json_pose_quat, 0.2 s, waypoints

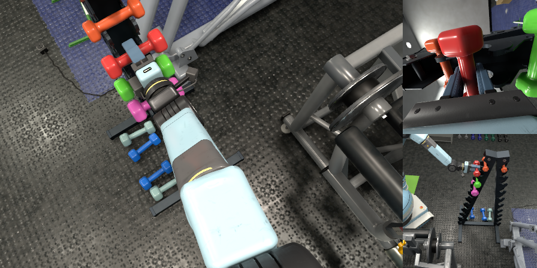R 657 -671 1112, 70 -71 -7, -5 5 -100, 29. Camera 357 -294 1739, 14 -31 -94, -97 -22 -7
{"arm": {"position": [0.657, -0.671, 1.112], "rotation": [0.259, -0.280, 0.678, -0.629], "gripper": 0.029}}

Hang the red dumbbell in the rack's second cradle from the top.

{"arm": {"position": [0.675, -0.687, 1.102], "rotation": [0.259, -0.280, 0.677, -0.630], "gripper": 0.000}}
